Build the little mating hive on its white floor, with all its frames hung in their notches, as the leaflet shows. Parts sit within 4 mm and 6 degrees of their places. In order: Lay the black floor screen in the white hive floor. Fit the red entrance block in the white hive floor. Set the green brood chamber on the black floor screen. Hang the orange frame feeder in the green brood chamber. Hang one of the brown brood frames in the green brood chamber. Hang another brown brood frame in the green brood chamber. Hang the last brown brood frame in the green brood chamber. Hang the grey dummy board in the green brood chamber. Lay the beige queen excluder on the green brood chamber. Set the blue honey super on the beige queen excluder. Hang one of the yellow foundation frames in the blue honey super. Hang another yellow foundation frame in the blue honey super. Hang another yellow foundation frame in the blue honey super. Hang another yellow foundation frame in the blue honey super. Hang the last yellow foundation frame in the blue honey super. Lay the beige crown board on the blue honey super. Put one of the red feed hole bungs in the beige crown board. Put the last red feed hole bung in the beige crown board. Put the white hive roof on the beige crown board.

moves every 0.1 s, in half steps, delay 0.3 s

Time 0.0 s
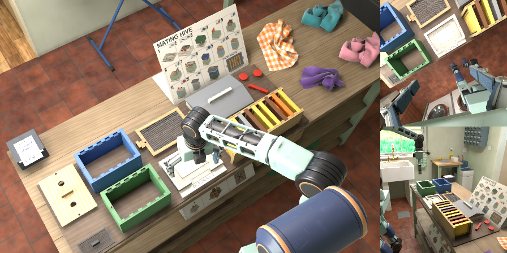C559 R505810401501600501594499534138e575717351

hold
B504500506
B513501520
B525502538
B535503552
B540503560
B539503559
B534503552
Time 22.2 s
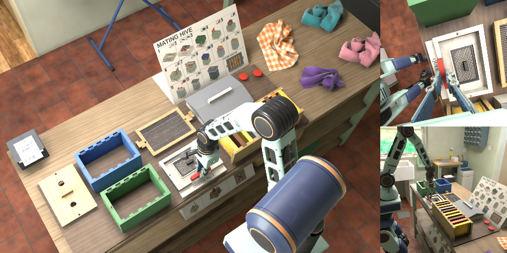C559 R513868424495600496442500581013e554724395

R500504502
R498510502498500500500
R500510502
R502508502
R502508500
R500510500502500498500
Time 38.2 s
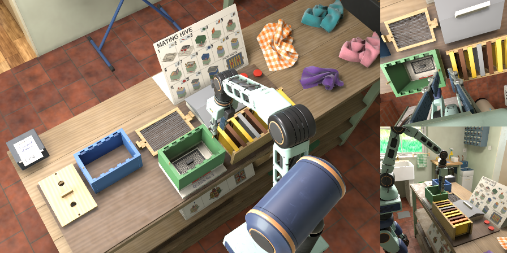C559 R533833457498600499582502558028e564720386

R590510559
R592514558502500498500
R590516561
R590516561
R590518559504500499500
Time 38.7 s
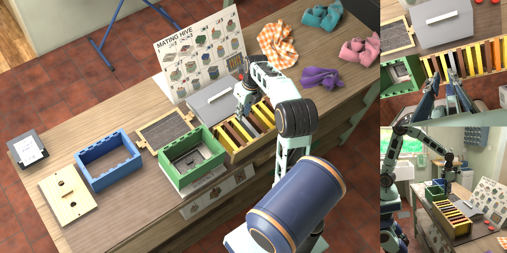C559 R558835472498600498582502558024e568723396

R592520558
R590522557
R586526557
R584532556
R568536544
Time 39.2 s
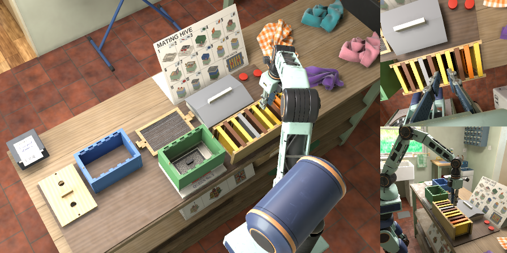C559 R580839487498600499582502558024e572728407

R545538529
R521530515
R507520505
hold
hold
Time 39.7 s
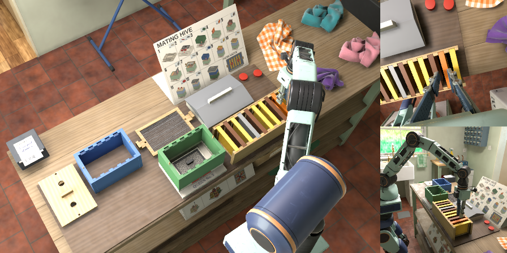C559 R598849498498600499582502558024e580738422

hold
hold
hold
R502510500500500498500
R506522497
R506526497498498498500
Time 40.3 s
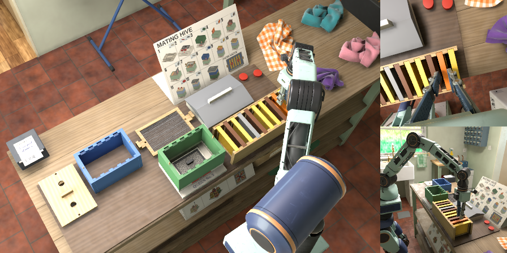C559 R598850498499600500582501558024e580738422

R504524497
R500518498
R500510498
hold
hold
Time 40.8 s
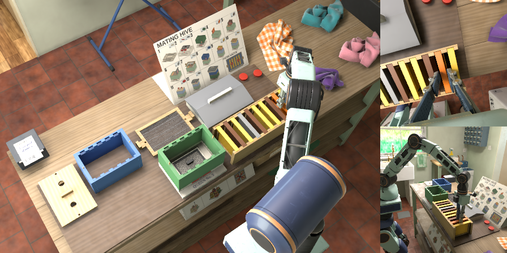C559 R599856497500600499581501558024e580741424

R500500500500502500476
hold
hold
hold
hold
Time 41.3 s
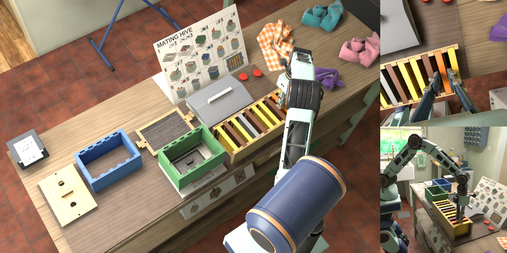C559 R599856497500600499582501558018e580741424

hold
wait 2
R500488500
R500470500
R500444500
R500426500
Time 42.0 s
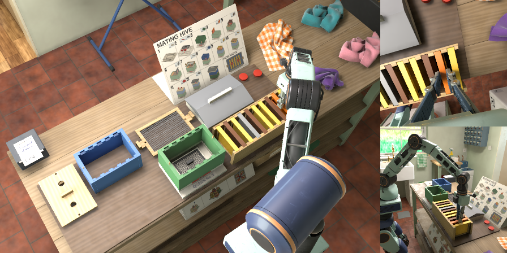C559 R599856497500600499582501558017e580740424

R500416500
R498412498
R493414495
R484418490
R459428474
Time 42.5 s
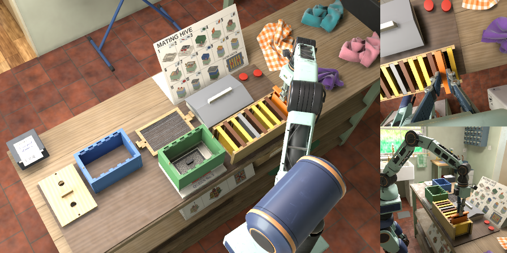C559 R599838497500600499582500558017e579734417

R435442458
R417456446
R414470443498498500500
R412480441
R410484439
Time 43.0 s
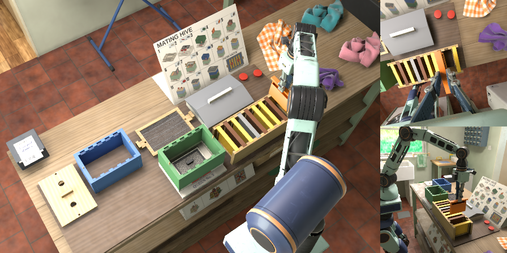C559 R588819491500600500582500557017e574726404

R407488438
R408492440
R408496440
R408498440
R406500440
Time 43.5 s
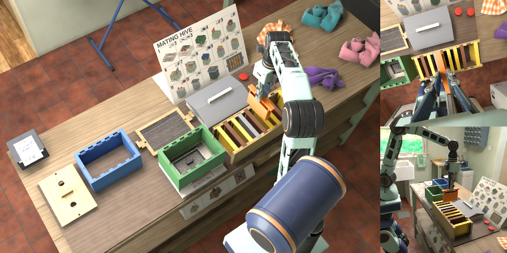C559 R563814474501600500581500558017e570720388

R408500440
R410500439
R407502438498500502500
R408504440
R408504442
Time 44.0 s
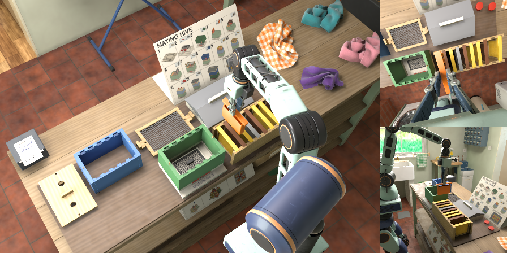C559 R538814458501600500581500558017e568717379

R408504440
R408506440
R408510442
R410512443
R419518446
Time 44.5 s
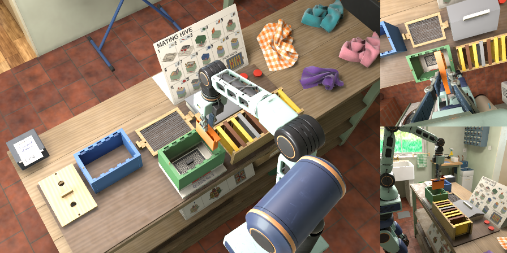C559 R513815442500600499581500558017e565717376

R432524454
R457532472
R480542489
R496562499
R500578500
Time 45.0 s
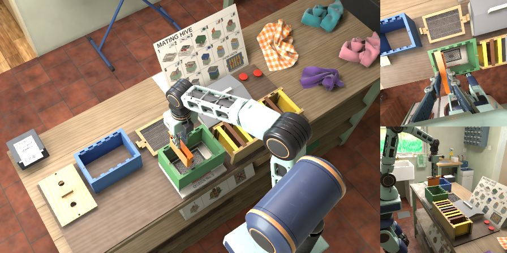C559 R491820428500600499581500558017e557719379

R500578500
R500568500
R502544500
R502526500
hold
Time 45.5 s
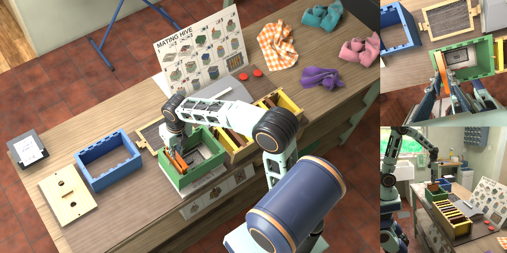C559 R489837427500600499581501558017e553721384

R500502500
hold
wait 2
R500502500500500498500
R498506500
R498506500502502498500
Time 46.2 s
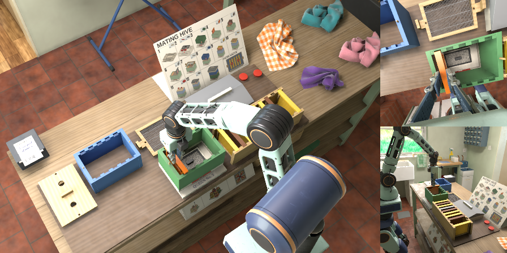C559 R490843427499600499581501558017e550723387

R498506500
R500508500
R500510502
R500510502
R500510500
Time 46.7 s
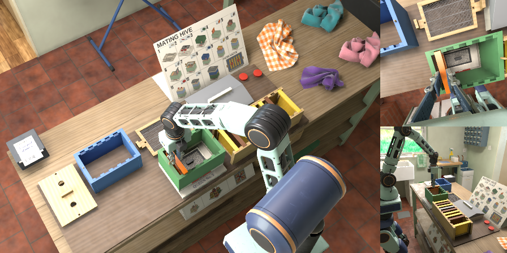C559 R489845427501600499582500558017e549723387

R500508500
R500506500
R500504500
hold
hold
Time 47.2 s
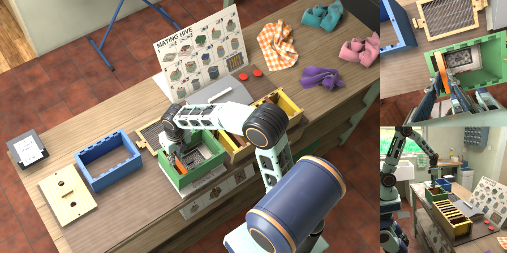C559 R489847427501600500582500558017e548724388

R502502500500500500510
R504500499500500500504
hold
hold
hold
hold
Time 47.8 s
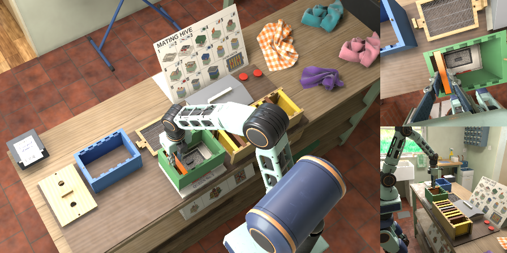C559 R490848427500600500582500558021e548724388

hold
R500486500
R502472502
R514456510
R531448519498500500503
R558456533
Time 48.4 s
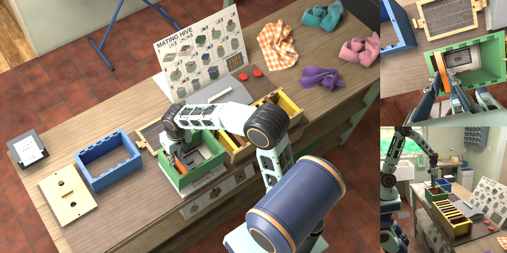C559 R490846427500600500582500558021e549723388

R580468546
R592484555
R596494558
R596502556
R596506556
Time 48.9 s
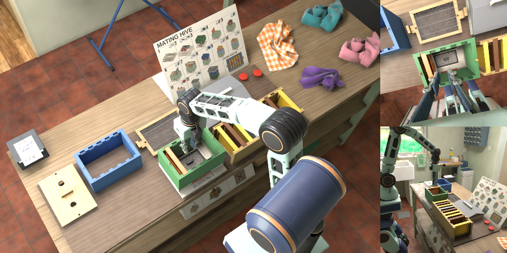C559 R507835437500600499582501558024e559719383

R594512556
R594518556
R592526555
R585536552
R563546539
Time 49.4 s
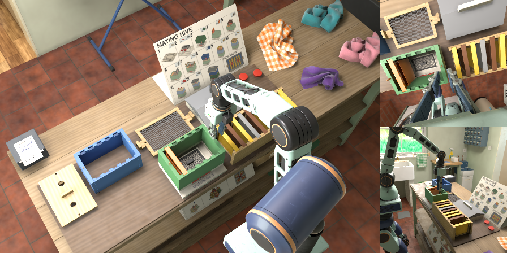C559 R533837452500600498582501558024e565719386

R538550524
R518540509
R504524501
R500510500
hold
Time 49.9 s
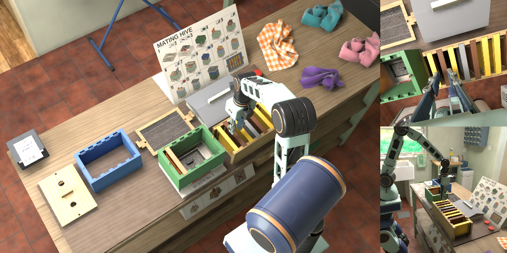C559 R547848461500600498582501558024e565723395

hold
hold
hold
R498512500
R496524503
R496530503
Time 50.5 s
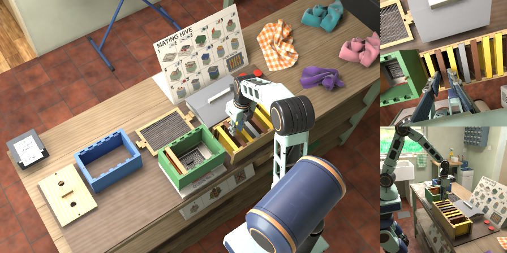C559 R548850461500600499582500558024e565723396

R498526502502498500500
R500518500
R500510500
hold
hold
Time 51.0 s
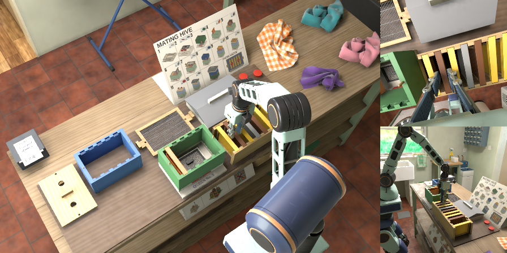C559 R547856461501600499581500558024e564725400

R502500500500502500476
hold
R500500500
hold
hold
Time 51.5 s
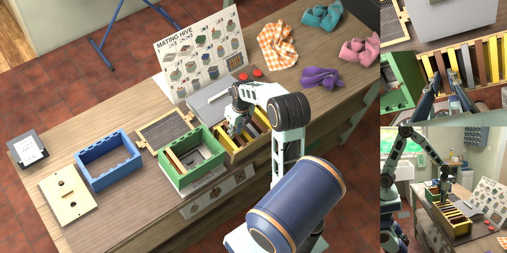C559 R547856461501600500582500558020e564725400

hold
R500488500
R500470500
R500446500
R500426500
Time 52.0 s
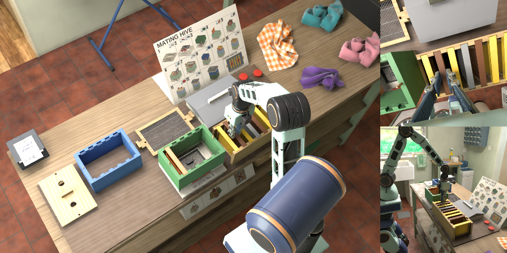C559 R547856461501600499582500558017e564725400

R500414500
R498412498498498500500
R493408497
R487408492
R464416477
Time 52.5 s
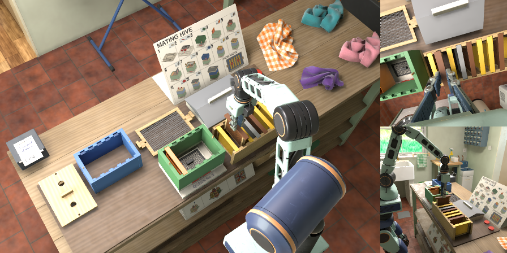C559 R547836461501600500581500558017e567720389

R440432463
R420454454
R411474449
R407490446
R404498444
